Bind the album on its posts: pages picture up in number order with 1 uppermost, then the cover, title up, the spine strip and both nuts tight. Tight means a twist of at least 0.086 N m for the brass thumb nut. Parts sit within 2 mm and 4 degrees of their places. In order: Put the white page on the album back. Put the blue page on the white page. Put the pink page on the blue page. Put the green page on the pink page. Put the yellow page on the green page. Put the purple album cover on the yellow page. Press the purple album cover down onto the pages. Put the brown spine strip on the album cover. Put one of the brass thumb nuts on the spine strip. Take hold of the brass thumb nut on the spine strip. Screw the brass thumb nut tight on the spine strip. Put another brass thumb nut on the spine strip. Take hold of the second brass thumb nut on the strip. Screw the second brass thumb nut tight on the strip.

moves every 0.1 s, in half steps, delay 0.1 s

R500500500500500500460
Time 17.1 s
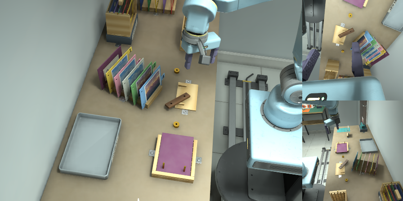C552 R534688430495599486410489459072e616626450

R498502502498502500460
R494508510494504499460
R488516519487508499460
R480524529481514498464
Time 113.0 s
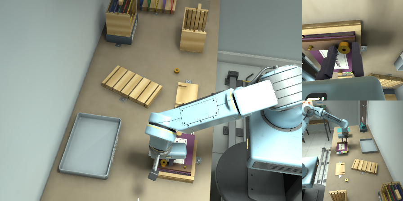C552 R514752385501600499400500490031e585661390

R508500488500386500500
R512500489500384500500
R512500491500384500500
R515500495500384500500
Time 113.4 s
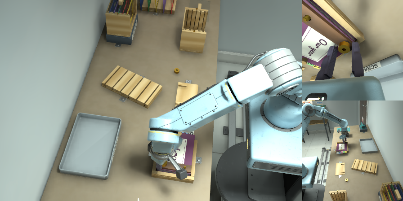C552 R516752382500600499444500417031e581656399

R516500498500384500500e491484533
R517498502500384500500e493484532
R515500505500386500500
R512500508500386500500
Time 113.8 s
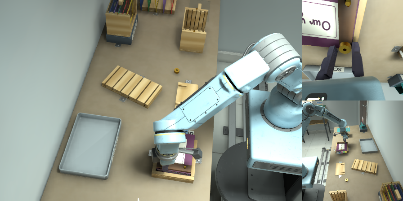C552 R519751381500600499530499405031e579652407

R510500510500386500500
R509500512500386500500
R505500515500384500500
R504500516500386500500
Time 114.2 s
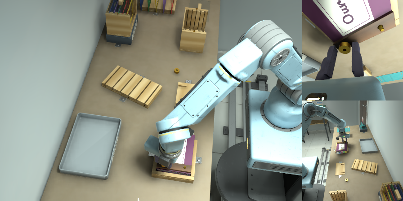C552 R521751384500600499593500463031e576650416

R499500515500386500500
R495500513500386500500e481502535
R490500512500392498500e480506531
R489500507500406498500
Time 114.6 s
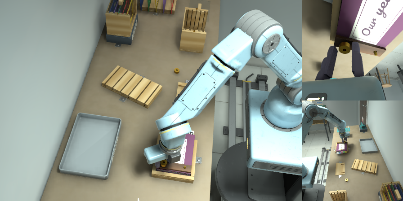C552 R521751387499600500588501547031e572650425

R490500502500428500500
R494500499500460500500
hold
hold
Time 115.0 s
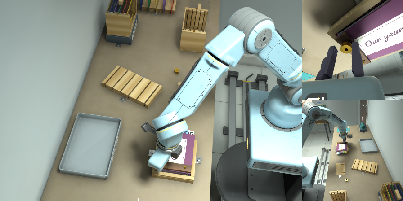C552 R519751387500600500551500586031e569651429

hold
R500500500500500500468
hold
hold
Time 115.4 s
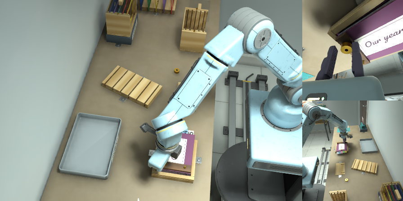C552 R519751388500600500551500586028e568651430

hold
hold
hold
R502500498500516500500
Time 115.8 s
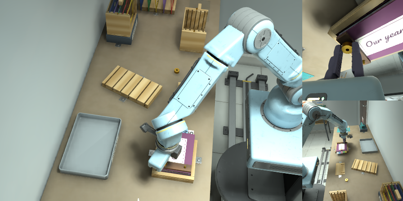C552 R519751387500600500551500586019e568651429

R503502495500542500500
R505502493500568500500
R505502493500592500500
R504502491500606500500
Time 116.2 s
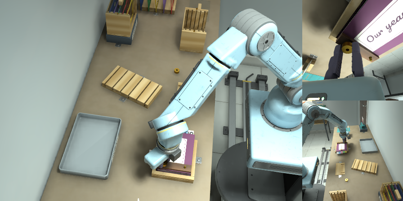C552 R520751387500600499580500560019e570651427

R502502489500608500500
R500502490500608500500
R498502490502610500500
R496502491502612500500
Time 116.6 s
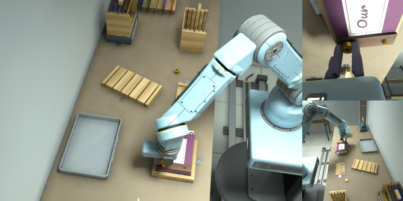C552 R520751385500600499598500482019e574650420

R494502491500610502500e518506455
R492502494500608502500
R492502494500608500500
R491502496500608500500
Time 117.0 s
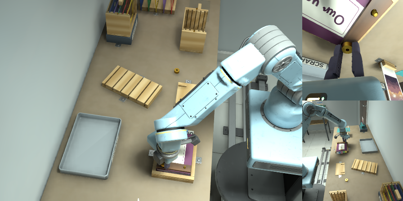C552 R519751383500600499552499415019e578651411

R489502498502608500500
R490502500500610500500
R490502502500608500500
R491502506500608500500
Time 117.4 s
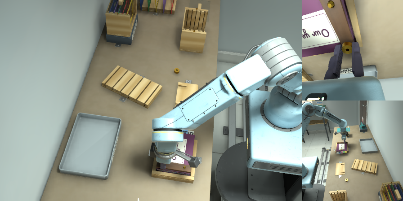C552 R517752383500600499471499404019e581654403

R494500508500608500500e515520458
R494502508500608500500
R495502507500610500500
R498500509500608500500
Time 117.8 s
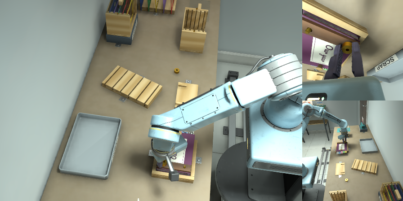C552 R516752384500600499410500457019e584658395

R500502508500608500500
R502502510500610500500
R504500509500610500500
R506500509500610500500
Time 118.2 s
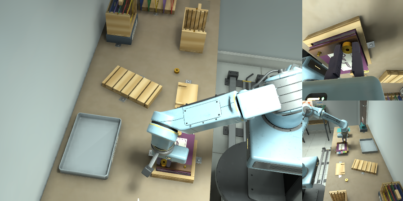C552 R516752386500600499407501538019e587662386

R506502507500610500500
R507502505500608500500e518542453
R509500502500610500500
R511500502500610500500
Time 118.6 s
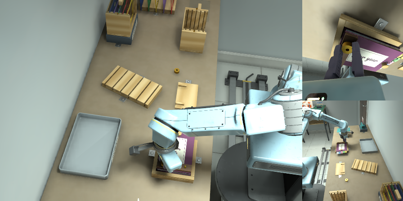C552 R517752387501600499466501594019e591670377

R508500500500610500500
R508500498500598500500
R508502498500580500500e512556464
R506500499500554500500e509554469
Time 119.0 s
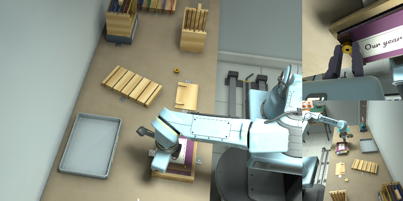C552 R519752387501600499542501591019e595680368

R502500498500524500500
R500500500
hold
hold
R500500500500498500512
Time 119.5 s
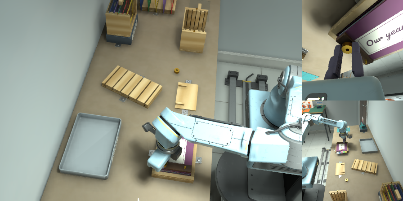C552 R519752387501600499557501582019e596687364

hold
hold
hold
R500500502500486500500
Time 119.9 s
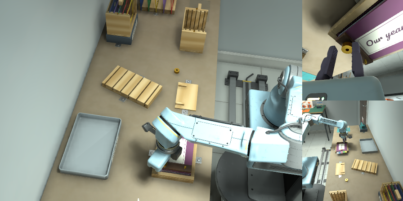C552 R519752387501600499557501582031e596687365

R499500506500458500500
R496500509500428500500
R490500508500402500500
R487500505500388500500
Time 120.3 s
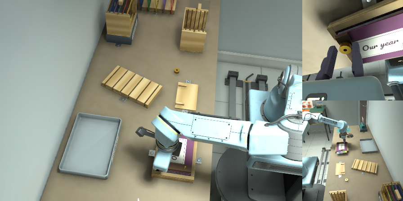C552 R519753389501600499520501598031e595682367

R486500501500386500500
R487498495500384500500
R486498491500384500500e478462540
R490500490500386500500e480468537
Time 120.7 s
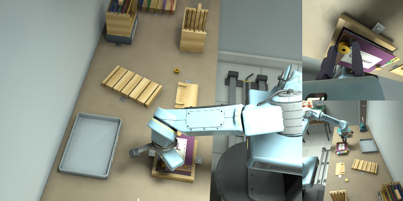C552 R516752388500600499437501578031e591671377

R493502487500384500500e480470539
R495500485500382500500
R498498484500384500500
R503498485500384500500
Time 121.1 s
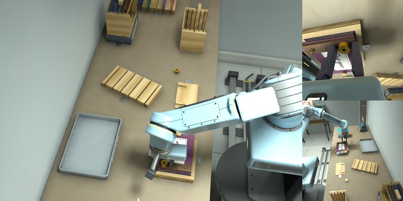C552 R514752385500600499400500500031e586664386

R505500485500384500500
R507500486500384500500
R512500489502386500500
R515500493502384500500e491482533
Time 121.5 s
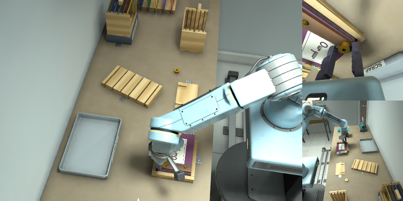C552 R516752382500600499437499422031e583658395

R515500495500386498500e491482533
R514500499500386498500
R515500503500384500500
R515500505500384500500
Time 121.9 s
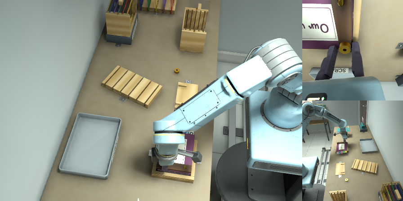C552 R519752381500600499520499402031e581654403

R514500509500384500500
R511500512500384500500
R509500512500386500500
R505500515500386500500e486492538
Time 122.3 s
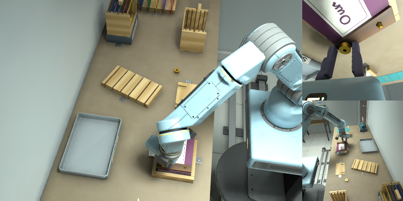C552 R522752383500600500589500454031e578650412

R502500516500386500500e486496538
R499500515500386498500e482498539
R495500513500386498500
R490500508500400500500
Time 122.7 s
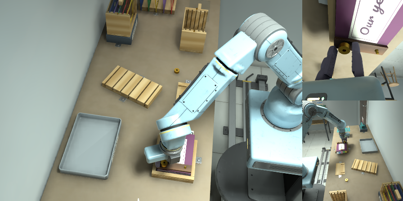C552 R522752386500600500592500538031e574649421

R489500505500414500500
R492500502498440500500
R496500501498472500500
hold
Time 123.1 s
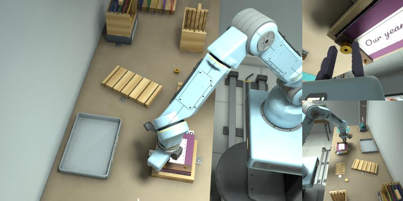C552 R520751387500600499558501582031e570650427

hold
hold
R500500500500500500468
hold
hold
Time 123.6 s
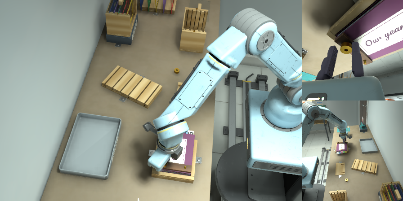C552 R520752387500600499557501582028e570651427

hold
hold
hold
R502500500500512500500
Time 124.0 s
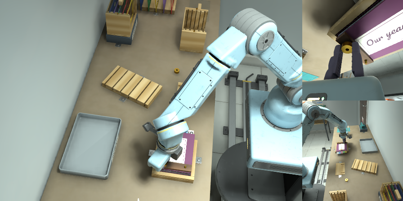C552 R520751387500600499557501582019e570651427

R501500496500538500500
R503500493500568500500
R504500491500590500500
R504500491500604500500
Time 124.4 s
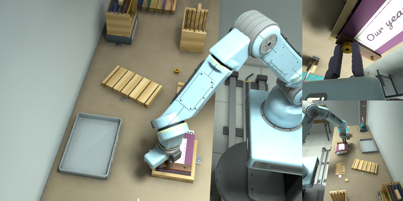C552 R520752386500600499583501555019e571650425

R502500489500608500500
R500500490500610500500e521502456
R498500490500608500500
R496500491500608500500
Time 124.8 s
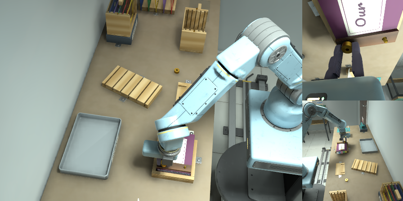C552 R521752384500600499597500475019e575650417

R494500493500608500500
R493500495500608500500
R493500495500608500500
R491500496500608498500
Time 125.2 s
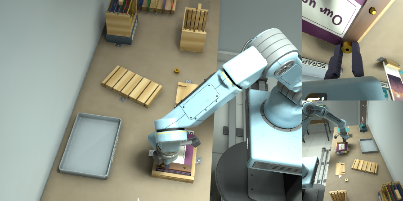C552 R519752383500600499547499412019e579652409

R491500498500608500500e515516458
R492500502500608500500e517518455
R492500502500610500500
R491500504500610500500
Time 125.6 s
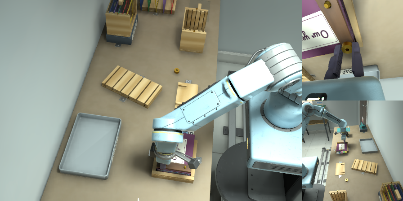C552 R517752383500600499467499406019e582655400

R493500506500610500500
R495500507500608500500
R496500509500608500500
R498500511500608500500
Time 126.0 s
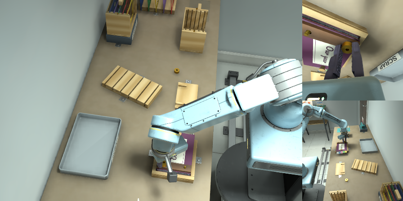C552 R516752384500600499408500462019e585659392

R500500510500608500500
R502500510500610500500e517532457
R504500509500610500500e518536455
R506500507500608500500
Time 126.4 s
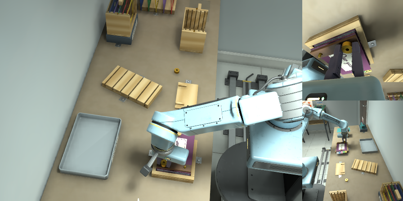C552 R516752386501600499410501543019e588665383

R508500506500608500500
R507500505500608500500
R509500502500610500500
R509500502500600500500
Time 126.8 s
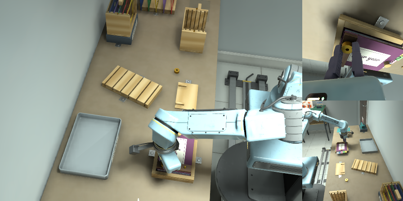C552 R517753387501600499471501596019e592673374

R508500500500584500500
R506500499500558500500
R503500497500528500500
R502500498500508500500
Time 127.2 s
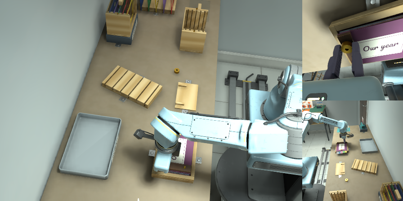C552 R519753388501600499524501597021e595681368

hold
hold
R500500500500500500511
hold
hold
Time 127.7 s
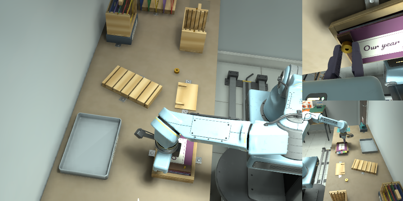C552 R519753388501600499526501597021e595682368

hold
R500500500500498500500
R500496502500494500500
R500488508500484500500
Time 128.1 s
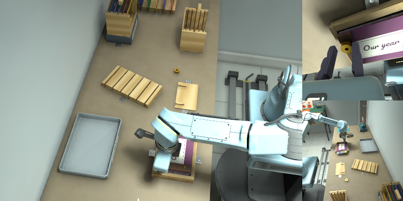C552 R519753388501600499526501597032e595681368

R499476521500468500500
R500466537500452500500
R505462560500436500500
R510464580500426500500
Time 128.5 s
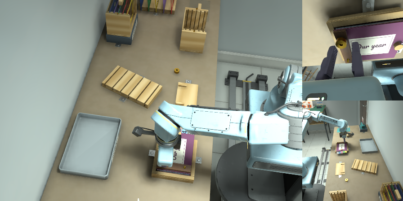C552 R519748392500600499502501600032e594674373

R513470595500420500500
R516476605500416498500
R516484605500416498500
R516490607500414500500
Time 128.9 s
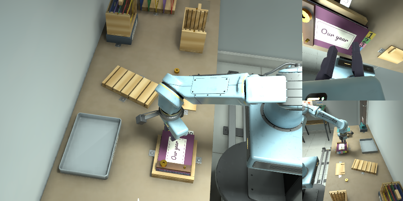C552 R521741412500600499445501584032e592657389

R516494607500414500500e485450587
R516498607502414500500
R516506607502414500500
R516512607500416500500
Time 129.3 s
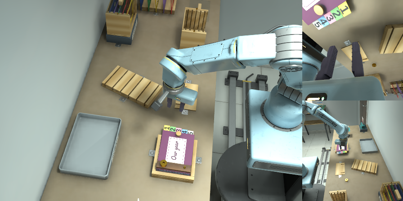C552 R525740436500600499405500532032e588645410

R514516608500414500500
R514522606500414500500
R516528605500416500500
R515532603502420500500
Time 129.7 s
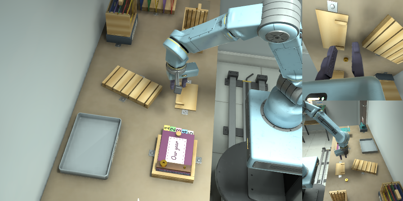C552 R528743459500600499405499468032e583640430

R517536601502420500500
R515538595500424500500
R514540589500430500500e473516572
R510534572500442500500
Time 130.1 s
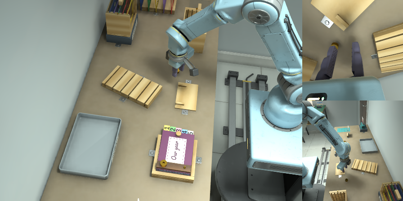C552 R531751481500600499440499420032e577642449

R506524546500462500500
R504514526502480500500
R503506512502490500500
hold
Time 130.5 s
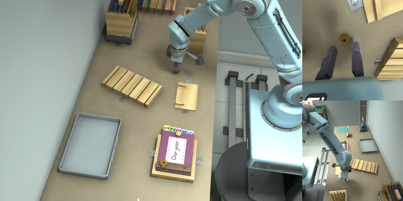C552 R533757493500600499468499405032e574645458

hold
hold
R500506500
R500514500
